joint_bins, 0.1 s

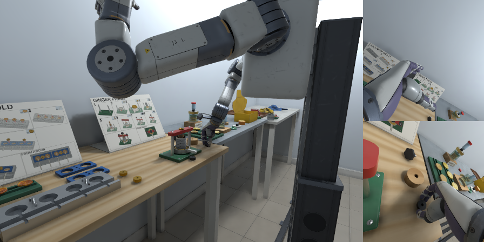R joints 73 57 -133 122 -164 80 -37, 367 -323 18, -1 0 -100, 70 -71 -1, 30, tips 15 24 124, 24 69 125, 6 69 125, -10 40 66, -22 39 60. L joints 63 35 -13 117 63 -85 96, 552 137 605, 24 -91 -34, -95 -29 9, 96, tips 15 12 123, 21 -106 124, 4 -106 125, -13 -107 122, -28 -104 102. Torso joints 835. Base. Camera 2 779 368, 42 -89 -19, -90 -43 1

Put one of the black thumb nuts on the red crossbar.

128 128 128 128 128 128 128 60 128 129 128 128 127 128 128 127 128 128 128 128 128 128 128 128 128 128 128 128 128 128 255 128 128 128 128 128 128 128 128 128 128 128 128 128 128 128 128 128 128 128
